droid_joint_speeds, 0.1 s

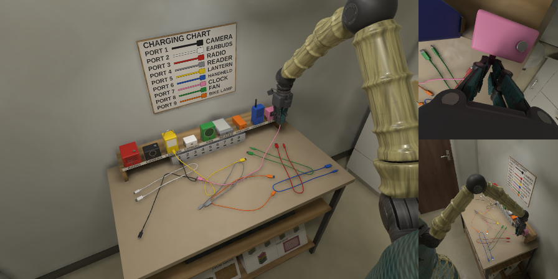R joints 161 32 -60 102 2 -41 -11, 362 -843 114, 0 0 -100, -82 -57 0, 11. Torso joints 479. Base. Camera 477 211 852, 18 -74 -64, -98 -19 -5

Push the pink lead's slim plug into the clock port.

[-0.11, -0.01, -0.02, -0.07, 0.18, -0.04, -0.14, 0.95, 0.000, 0.000, 0.000, 0.00]
